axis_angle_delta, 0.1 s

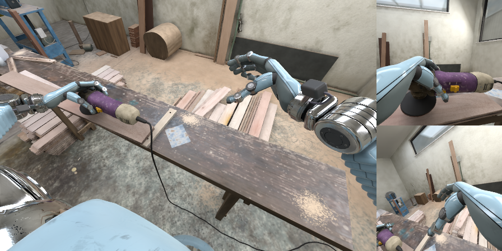R 494 102 305, -20 85 -49, 94 32 16, 108, tips 16 27 127, 25 151 127, 6 151 127, -12 152 122, -27 153 106. L 377 576 125, 23 -67 -71, -96 -5 -27, 66, tips 17 -46 129, 24 -130 128, 6 -129 127, -11 -127 122, -28 -128 106. Camera 125 38 549, 57 30 -77, 47 -88 0

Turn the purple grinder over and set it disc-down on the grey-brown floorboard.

right position: 0.0 -0.1 0.0; rotation: 0.92 -0.28 0.29 0.1; thumb: 0.0 0.0 0.0; index: -0.1 0.1 0.0; middle: 0.0 0.0 0.0; ring: 0.0 0.0 0.0; little: 0.0 0.2 -0.1
left position: -0.4 0.8 0.1; rotation: 0.77 0.46 -0.45 1.0; gripper: 5.1; thumb: 0.3 -2.1 -0.1; index: -0.1 1.7 -0.2; middle: 0.0 0.9 -0.1; ring: 0.0 0.5 0.0; little: 0.0 0.1 0.1
